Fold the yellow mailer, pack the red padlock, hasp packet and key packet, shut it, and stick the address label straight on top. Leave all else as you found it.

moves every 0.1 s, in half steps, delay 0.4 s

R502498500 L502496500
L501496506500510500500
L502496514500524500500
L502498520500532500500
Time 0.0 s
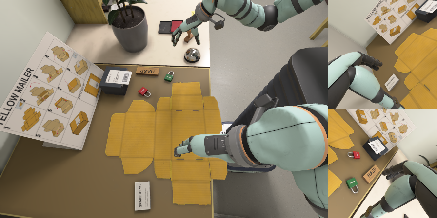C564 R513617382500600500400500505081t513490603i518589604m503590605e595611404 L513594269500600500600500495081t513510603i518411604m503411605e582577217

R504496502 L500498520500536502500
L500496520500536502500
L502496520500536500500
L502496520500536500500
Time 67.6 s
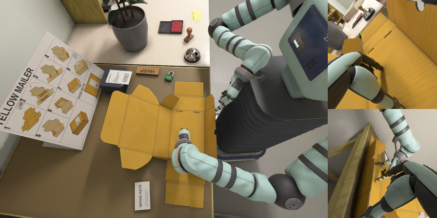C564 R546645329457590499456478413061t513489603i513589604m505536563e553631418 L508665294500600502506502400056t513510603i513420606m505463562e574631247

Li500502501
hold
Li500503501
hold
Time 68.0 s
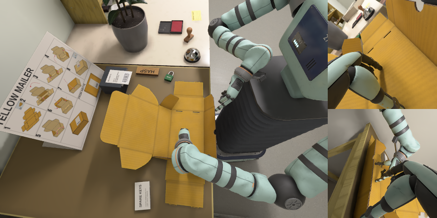C564 R545645328457590499456478413061t513489603i513589604m505536563e553630418 L508665294500600501506501400056t513510603i513419605m505463562e574631247

hold
hold
hold
hold
hold
Li500502500
hold
hold
hold
hold
Li500503501
hold
hold
hold
hold
hold
Li500502500
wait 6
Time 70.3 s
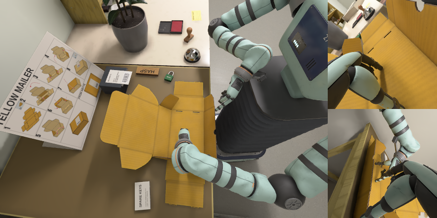C564 R545645328457590499456478413061t513489603i513589604m505536563e553630418 L508665294500600501506501400056t513511603i513420606m505463562e574631247

hold
Li500503501
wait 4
Li500502500
hold
R500500502
R490518500 L502508500i500502500
R476540497500498502500 L502514500
R470550498 L502516500
R471550502500498500500 Li500503501
R479532504504490499500 L500516502
R489508504509478498500e472462515 Li500504501
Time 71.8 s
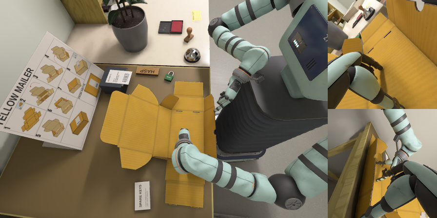C564 R544648328457590499456478413061t513489603i513589604m505536563e553630418 L508665294500600502506502400057t513511603i513419605m505463562e574631247

R496496501511472498500e465450511 Li500503501
R498496502513472499500 Lt500499500
R494494501513472499500 Li501503500
R487492501513470497500 Li501503500
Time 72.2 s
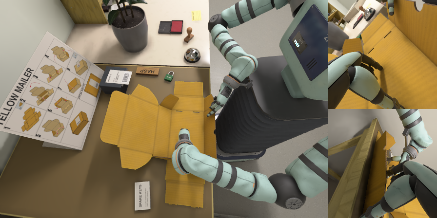C564 R539657328457590498462480410061t513489603i513589604m505536563e553629422 L508665294499600503506503400057t513511603i513420606m505463562e574631248

R484490501513470497500 Li501502500
R482488500513470495500 Li501503501
R478490497512472490500
R475490495509474488500 L502516500
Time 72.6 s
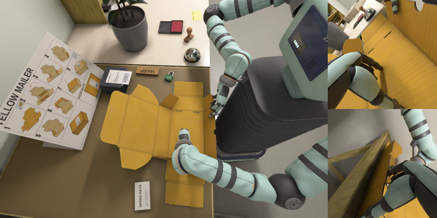C564 R538656328458591498482489402061t513489603i513589604m505536563e546619424 L508666294500600503506503400057t513511603i513420606m505463562e574632248

R464492486502486480500 Lt500498500i500504501
R452496478497504473500t498500500
R450502467494514472500t498501500 Lt500498500
R453506460493516474500 Lt501497501
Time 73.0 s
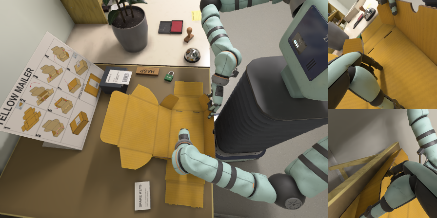C564 R534655328463593498503499400061t514489603i513589604m505536563e540606424 L508665294500600503507503400057t513511603i513420606m505463562e574632248

R463508453494516478500 Lt501496501i501503500
R476508446495518483500t500502501 Lt501495501
R497506444495516485500 Lt501494502
R513506446497514485500t500503501 Lt501494501i501505501
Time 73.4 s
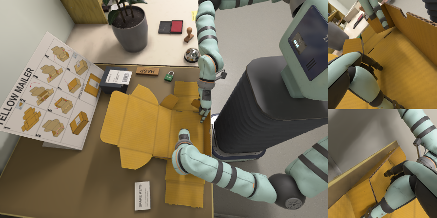C564 R525655322481598496500496400062t512488603i513589604m505536563e537599419 L508665294500600503506503400056t513510602i513420606m505463562e574632248

R527510450498510489500t500504501 Lt500495501
R537514459497508493500t501504501 Lt500496500
R534514474 Li500506501
R523510488 Lt500497500i500508502
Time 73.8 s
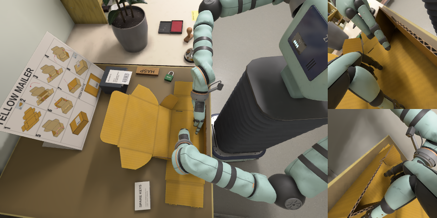C564 R522656310495600495487494401063t512488603i513589604m505536563e537601408 L508666293500600502506502400056t513510603i513419605m505463562e574632247

R497482504500502500500
R474448519500504500500t502503501
R480426518
R501418513t501499500 Li501506501
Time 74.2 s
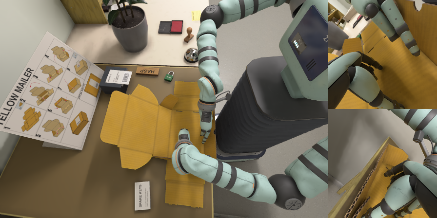C564 R529659302499600494482494402061t512490603i513589604m505536563e538604400 L508666293500600502507502400055t513509603i513419605m505463562e574631247

R505428524500498502500
R495446544501496504500t500498500 Li500505500
R483462564501496506500 Li500504500
R474476576501494506500
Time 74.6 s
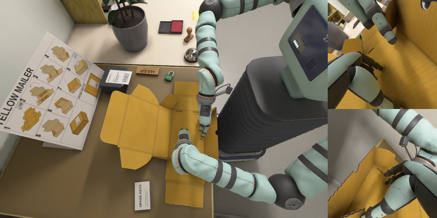C564 R526648304499600494480494402059t513492604i513589604m505536563e536598402 L508665294500600503506503400054t513508603i513420606m505463562e574631247

R465490579501494506500
R457500577500494508500 Li501506501
R451512569498498510500 Li501506502
R444526562496500511500 Lt500498500i501507502
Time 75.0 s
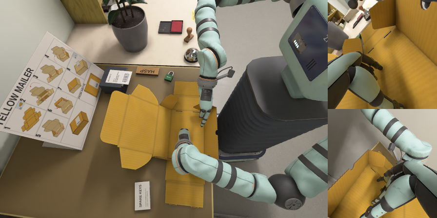C564 R524637315495600494483493402061t513489603i513589604m505536563e535590411 L508665294500600502506502400054t513508603i513419605m505463562e574631248

R442532555496500511500 Li500506501
R442532553496502511500
R460520537496502509500 Li500505501
R485508515 Lt501498500i501504501
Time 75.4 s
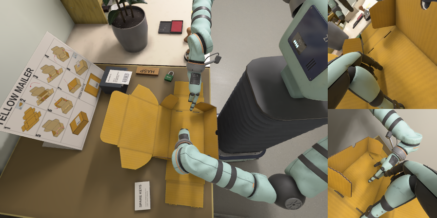C564 R516638329489599493486491401061t513489603i513589604m505536563e537591426 L508665294500600502506502400054t513508603i513419606m505463562e574631247

hold
Li501503500
Lt502499500
R500498500 Li500503500
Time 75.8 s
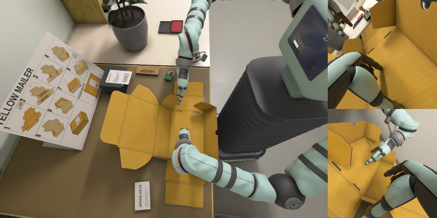C564 R504644340481598489487487402061t513489603i513589604m505536563e541596434 L508665294500600503506503400054t513508602i513420606m505463562e574632247

Lt503499500
hold
R494504499t500507501i500495501 Lt503499500i500504501
R483514494500500502500t500510499i500490499 Li501505501
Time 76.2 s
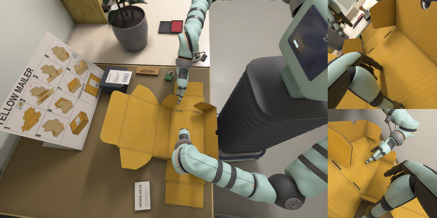C564 R504644339481598490487487402061t513489603i513589604m505536563e541596434 L508665294500600503506503400054t513508602i513420606m505463562e574632247

R475522493t500512494 Lt503499500
R473526492497500504500t500509494i500493495
R473526492t501506499i500496500m500500499 L502516500
R473524492499500504500t498504503i501487500m500500498 Li500505501
R481514482t499490499i500499497m500501500e495504474
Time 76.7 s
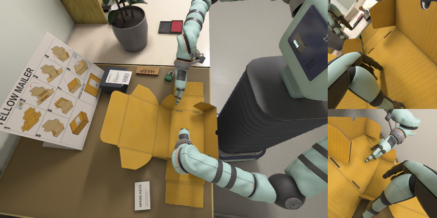C564 R502647339480597489487487402050t513496603i513580604m505536563e541597433 L508665294500600503506503400053t514508602i513420606m505463562e574632247

R496496462t499491495 Lt502499501i500505501
R505486448t499495492m500500501 Lt502499501
R505486444
R500490443t500509500i500492499m500500499
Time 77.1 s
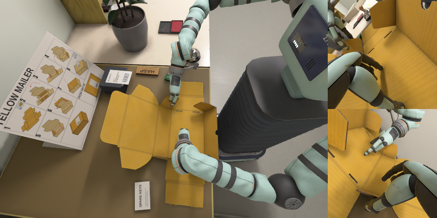C564 R496652336478597488487485402032t514509606i513570603m505536561e540602429 L508665294500600503506503400053t515508602i513420606m505463562e574632247

R491496445t500498502i500501499m501500500
R482506447t498500498i500503500m500500501 Lt503499500
R475514452t497498495m500500501
R472524459t498500495
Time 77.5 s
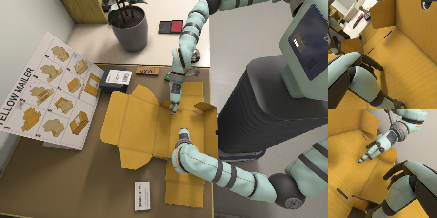C564 R497650325478597488487485402041t513502599i513575599m505537562e538600420 L508665294500600502506502400053t516507603i513421606m505463562e574631248

R470530465t500501497 Lt501499500
R472532476 Lt503500500
R480524488 Lt501499500
R501500506 Lt503500500
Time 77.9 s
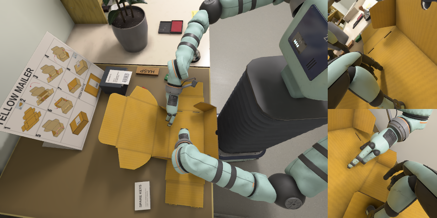C564 R493652315478597489487486402041t512502598i513575598m505537563e537602407 L508665294499600502506502400053t516507603i513420606m505463562e574631248

R529464528 Lt501499500
R542452552t500501501 Lt503500500
R536466573502500500500 Lt501500500
R515488575512500500500t501500502 Lt503500500
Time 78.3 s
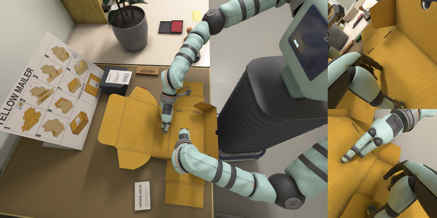C564 R488658309478597488487485402041t512503595i513576599m505537563e539606396 L508665294500600502506502400053t516507602i513420606m505463562e574631248

R490508559526500501500
R482512535526500501500 Lt501499500
R489506514 Lt502499500
R497500504504500499500 Lt500499500i500504501
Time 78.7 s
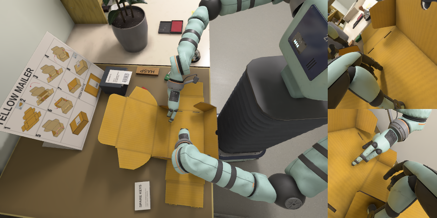C564 R495651322477597490487487402040t512504596i513576599m505537563e537601412 L508665294500600502506502400053t516507602i513420606m505463562e574631248

Lt502500501
Lt501500500
Lt502500500
Li501503500
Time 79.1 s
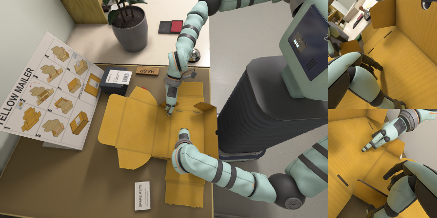C564 R492653328476597503487500401041t513503598i513576599m505537563e536598414 L508665294500600502506502400052t517507602i513420606m505463562e574631248

Rt500501499i500499499 Lt503499500i501502500
R498500502502500500500t500505494i500495494
R496502501504500501500 Lt501499500
R496504501504500501500t500504495i500496495 Lt502499501i500503501
R494502501506500501500t500505498i500496498 Lt501499501
R493502503506500501500t500505499i500495499
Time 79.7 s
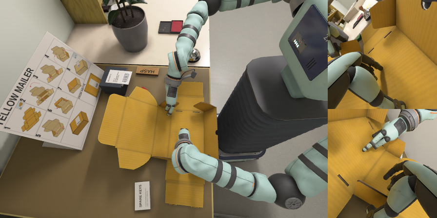C564 R492653328476597504487501401040t513503597i513575598m505537563e536597414 L508665294500600502506502400053t517507602i513420606m505463562e574631248

R493502503506500501500t500504499 Lt501500500
R494502501505500503500t501504500i501495500 Li500502500
R494502501505500503500t501505500i501495500 Lt502500500
R494504501506500501500t500504500i500495500 Lt501500500i500501500
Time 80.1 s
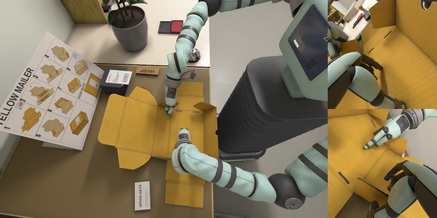C564 R491654329475597507487504401031t513509591i513569592m505537563e536597412 L508665294500600502506502400052t517507603i513420606m505463562e574631248

R494504501506500501500i501495500
R495504503506500501500i501495500
R496502501506500501500t500502500i500495500
R494502501506500501500t500503500i500495500
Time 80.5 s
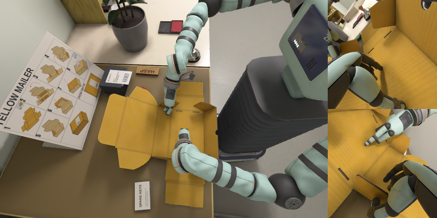C564 R490655329474596511487508401023t514515591i514563592m505537563e536597410 L508665294500600502506502400052t517506603i513420606m505463562e574631248

R494502501506500501500t501504500i501495500
R494504501506500501500t501504500i501495500
R493504503506500501500t501504500i501495500
Rt500504500i500495500
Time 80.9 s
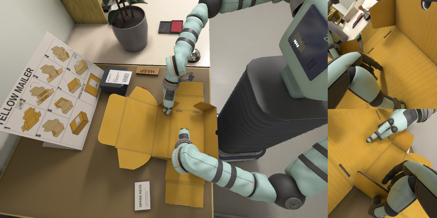C564 R489656329473595516487513402017t513518591i514557592m505537563e536596408 L508665294500600502506502400052t517506603i513420606m505463562e574631248

Rt500504500i500495500
Rt500504500i500495500
Rt500504500i501495500
Rt500504499i501496499
